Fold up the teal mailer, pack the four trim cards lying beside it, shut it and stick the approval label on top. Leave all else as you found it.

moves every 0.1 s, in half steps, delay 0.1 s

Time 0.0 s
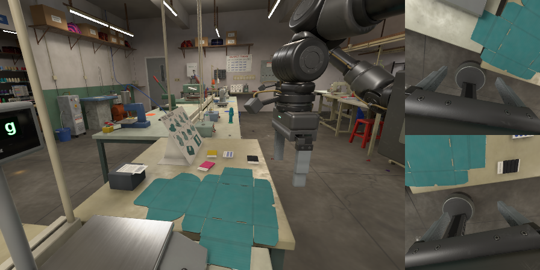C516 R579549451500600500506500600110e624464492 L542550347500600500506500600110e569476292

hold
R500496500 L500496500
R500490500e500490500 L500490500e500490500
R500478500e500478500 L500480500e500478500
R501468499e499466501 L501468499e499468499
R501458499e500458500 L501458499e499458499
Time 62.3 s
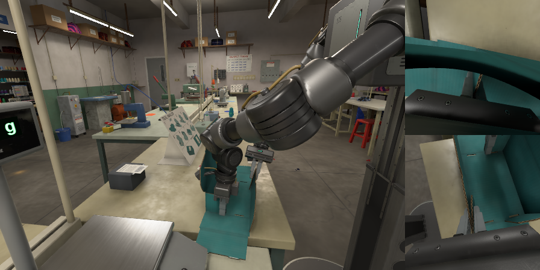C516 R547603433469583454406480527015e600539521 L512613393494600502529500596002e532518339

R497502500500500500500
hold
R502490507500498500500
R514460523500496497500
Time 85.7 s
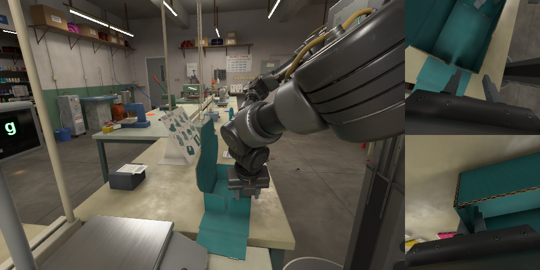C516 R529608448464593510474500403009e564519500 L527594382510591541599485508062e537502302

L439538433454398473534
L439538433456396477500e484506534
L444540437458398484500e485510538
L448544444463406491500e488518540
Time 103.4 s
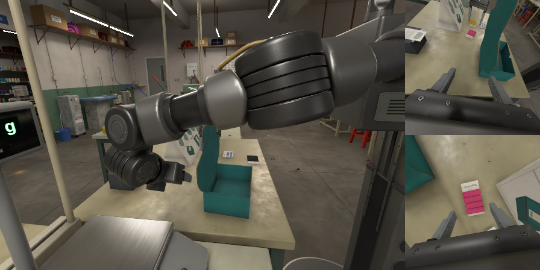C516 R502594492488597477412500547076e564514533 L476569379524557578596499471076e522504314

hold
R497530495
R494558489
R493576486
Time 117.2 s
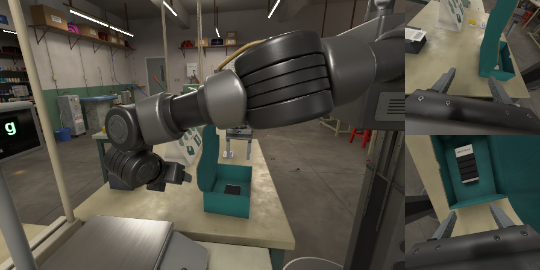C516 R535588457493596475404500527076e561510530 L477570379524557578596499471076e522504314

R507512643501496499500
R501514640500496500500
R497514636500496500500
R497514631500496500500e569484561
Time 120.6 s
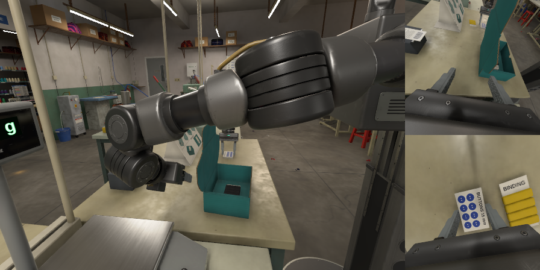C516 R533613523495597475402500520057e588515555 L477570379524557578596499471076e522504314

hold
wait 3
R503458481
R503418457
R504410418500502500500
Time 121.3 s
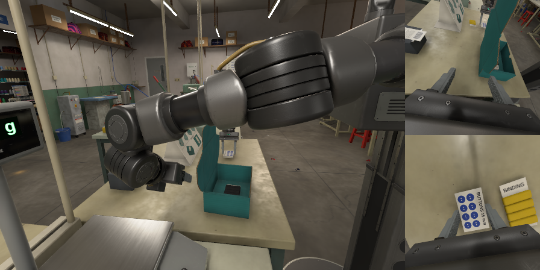C516 R533606519494597475402500520057e589512556 L476570379524557578596499471076e522504314

R507436383500504500500
R509456361500504500500e456496472
R507462351500504500500e441500458
R508464349499504499500e429500445
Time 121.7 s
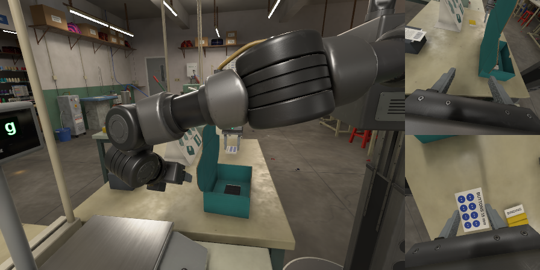C516 R535596498494597475403499523057e585510554 L477570379524557578596499471076e522504314

R509466345499506499500e419502431
R508466347e414500419
R502470347500504500500e410500402
R488478351e413500391
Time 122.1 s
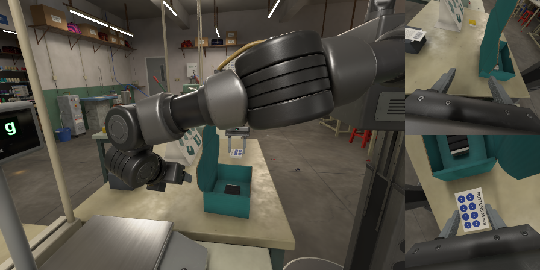C516 R537589469493597475403500526057e570510541 L477570379524557578596499471076e522504314

R474486354500502500500
R463494361e426494373
R460498371e437480378
R460506379e450486381
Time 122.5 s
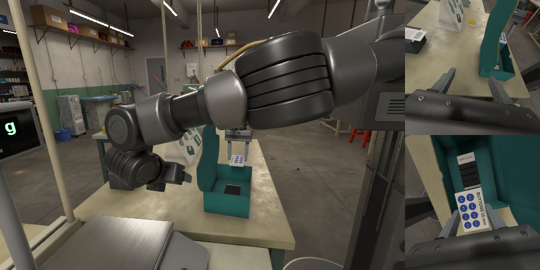C516 R532587441493597476404500527057e554510518 L476570379524557578596499471076e522504314

R462516392e465502392
R471540418e482524415
R478562449e497542444
R487572478e508558470
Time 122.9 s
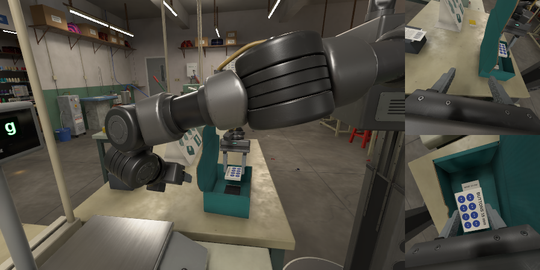C516 R525594420493597476404500527057e546512494 L476570379524557578596499471076e522504314

R493568496
R497554503
R499538501
R500524500
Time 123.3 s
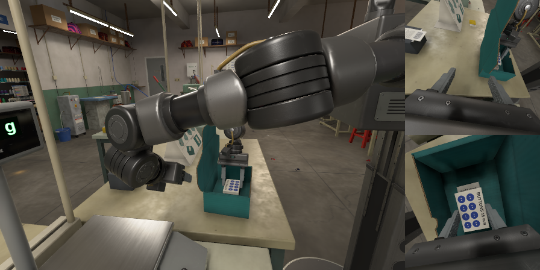C516 R524605420493597475404500527057e548520492 L477570379524557578596499471076e522504314

R500514500
hold
R501504501
hold
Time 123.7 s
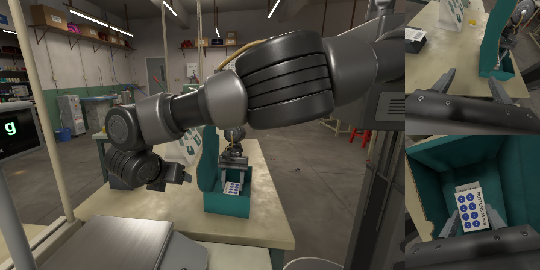C516 R524606420493597475404500527057e549521491 L477570379524557578596499471076e522504314

hold
R500500500
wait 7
R500500500500500500519
hold
hold
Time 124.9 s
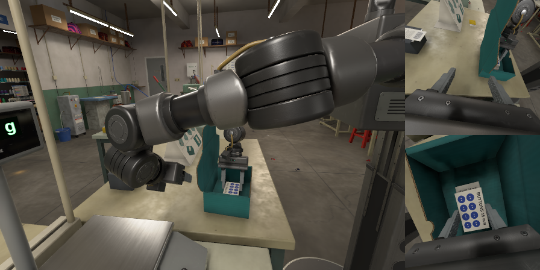C516 R524606420493597475404500527057e549521491 L477570379524557578596499471076e522504314

hold
hold
hold
R501488501
R506446505
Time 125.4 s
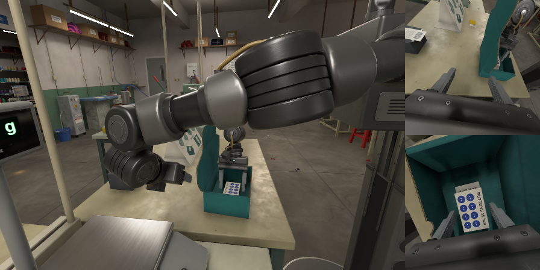C516 R524607420493597475404500527076e549521491 L477570379524557578596499471076e522504314

R511408518
R525402554
R537428594
R546460626e536470631
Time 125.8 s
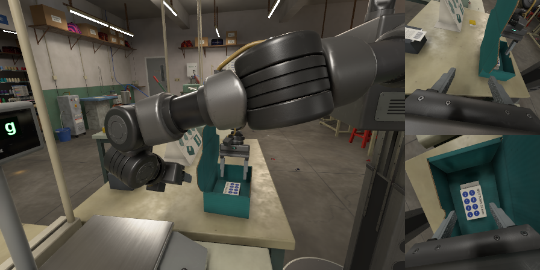C516 R527591426492597475404499527076e549512503 L477570379524557578596499471076e522504314

R546480645
R536492652500496497500
R518494652500492497500
R491498652500490500500
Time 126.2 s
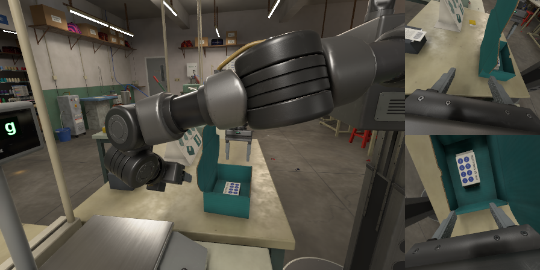C516 R534587453493597475403500526076e560509529 L477570379524557578596499471076e522504314

R468500651500490500500
R455502647501492499500e555476568
R453502643501492499500e541470550
R455502639500492500500
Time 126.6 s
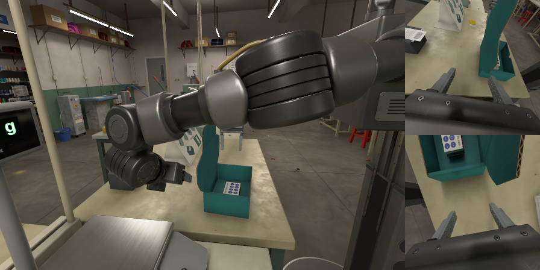C516 R528587482495597475402500520076e571505544 L477570379524557578596499471076e522504314

R456500634500492500500
R458500626501492501500
R461502620501492501500
R466508611501492501500
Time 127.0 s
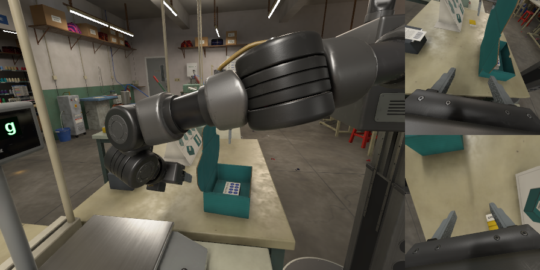C516 R519587507497597474401500514076e575501548 L477570379524557578596499471076e522504314

R466512601500494500500
R471520587501494501500
R475526577501496501500
R481528561
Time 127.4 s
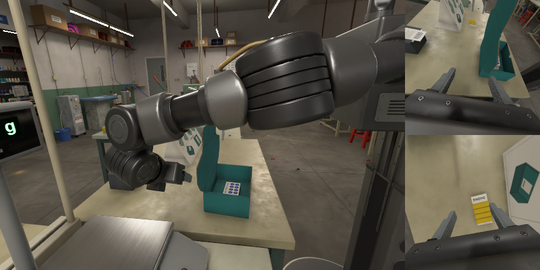C516 R513590526497596474400500510076e572502545 L477570379524558578596499471076e522504314

R486526546
R492516525
R496506510
hold
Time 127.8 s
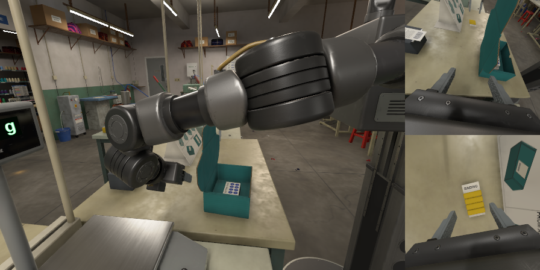C516 R510594534497596474400500509076e569504542 L476570379524557578596499471076e522504314

hold
hold
hold
hold
R500502497
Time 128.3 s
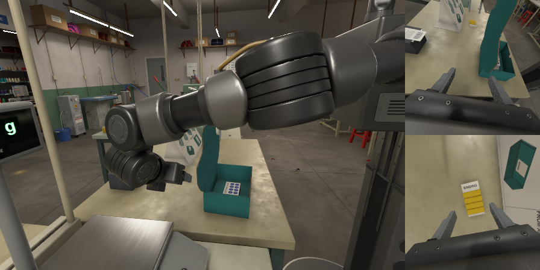C516 R510594534497597474400500509076e569504542 L477570379524557578596499471076e522504314

hold
hold
hold
R500528497
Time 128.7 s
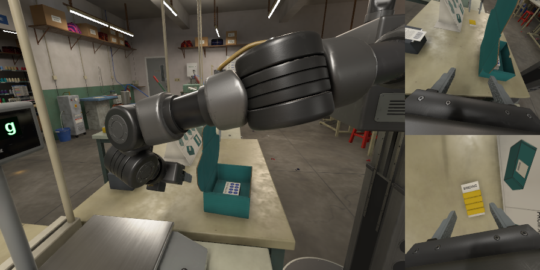C516 R510595534497597474400500509076e569504541 L477570379524557578596499471076e522504314

R498556493
R498576490500502500500
R496572489
R498560487500502500500
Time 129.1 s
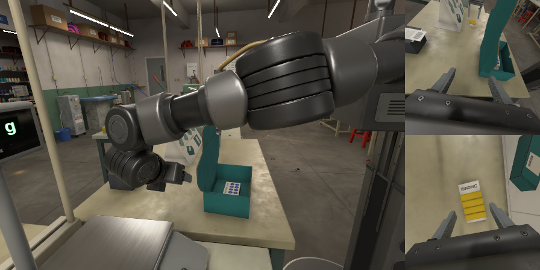C516 R510607532497597474401500510076e566512537 L476570379524557578596499471076e522504314

R498542490
R498522493
hold
R500502500
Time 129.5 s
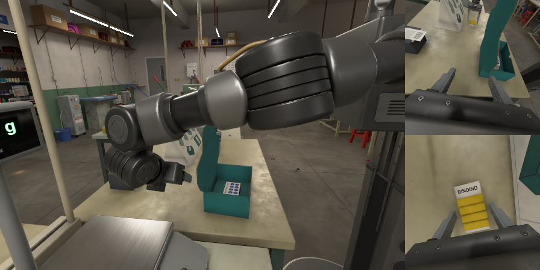C516 R509613531497597474401500510076e565516533 L477570379524557578596499471076e522504314

R501500501
hold
R500498500500500500471
hold
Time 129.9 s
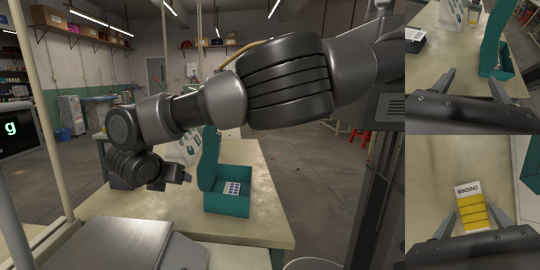C516 R509613531497597474401500510076e565516534 L477570379524557578596499471076e522504314

hold
hold
hold
hold
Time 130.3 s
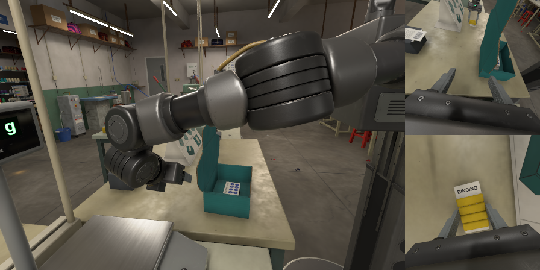C516 R509613531497597474401500510059e565516533 L477570379524557578596499471076e522504314

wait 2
R504454490500502500500
R510412474500504500500e533436559
R523400438500506500500
R542428401499506499500
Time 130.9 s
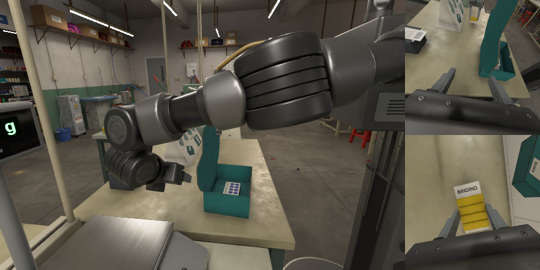C516 R511600526496597475401500513059e570507542 L476570379524557578596499471076e522504314

R552454372500508500500
R551466361500508500500
R554474355499508499500e500502500
R556474352499508499500
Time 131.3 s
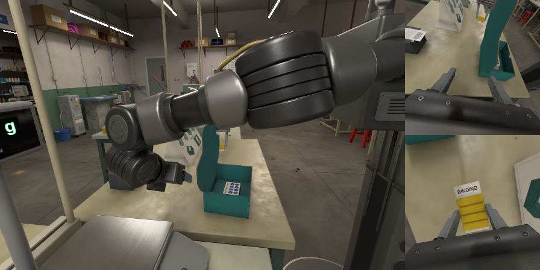C516 R520593504495597476402499518059e575507547 L477570379524557578596499471076e522504314

R558474351499510499500
R556474352499510499500
R554480355499508499500
R548486353499508499500
